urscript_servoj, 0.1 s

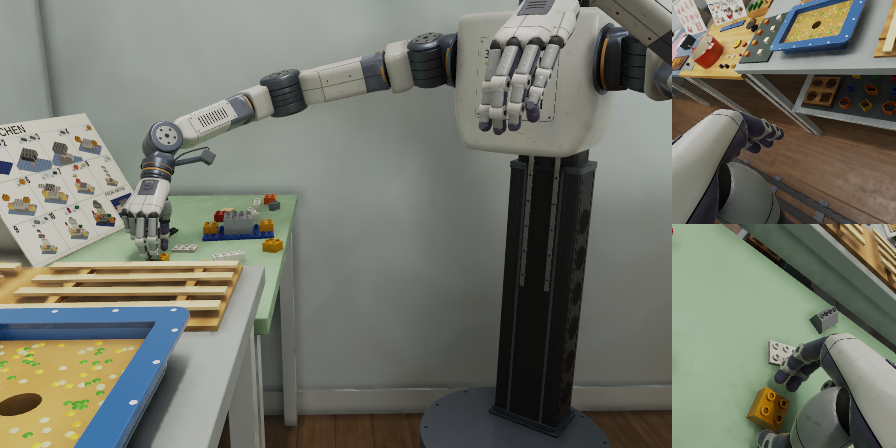R joints 66 62 -79 56 117 -49 -54, 616 -502 794, -1 0 -100, 84 54 -1, 45, tips 15 16 124, 23 77 125, 7 77 125, -10 40 66, -21 39 60. L joints 75 38 -45 104 54 -104 45, 592 199 1085, 0 0 -100, -100 0 0, 96, tips 15 12 123, 21 -106 124, 4 -106 125, -13 -107 122, -28 -104 102. Torso joints 645. Base. Camera 1261 486 1150, -74 -61 -26, -63 77 -1
servoj([1.1455, 1.0783, -1.3850, 0.9742, 2.0417, -0.8532, -0.9448]) # right
rq_move(135) # right
set_thumb([0.015, 0.016, 0.124]) # right
set_index([0.023, 0.077, 0.125]) # right
set_middle([0.007, 0.077, 0.125]) # right
set_ring([-0.010, 0.040, 0.066]) # right
set_little([-0.021, 0.039, 0.060]) # right
servoj([1.3111, 0.6677, -0.7852, 1.8108, 0.9351, -1.8094, 0.7851]) # left
rq_move(0) # left
set_thumb([0.015, 0.012, 0.123]) # left
set_index([0.021, -0.106, 0.124]) # left
set_middle([0.004, -0.106, 0.125]) # left
set_ring([-0.013, -0.107, 0.122]) # left
set_little([-0.028, -0.104, 0.102]) # left
set_torso([0.645])
set_base([0.000, 0.000, 0.0000])

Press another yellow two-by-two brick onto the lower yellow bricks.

servoj([1.1248, 1.0646, -1.3773, 0.9551, 2.0513, -0.8414, -0.9649]) # right
rq_move(154) # right
set_thumb([0.015, 0.020, 0.124]) # right
set_index([0.023, 0.073, 0.125]) # right
set_middle([0.007, 0.072, 0.125]) # right
set_ring([-0.010, 0.041, 0.066]) # right
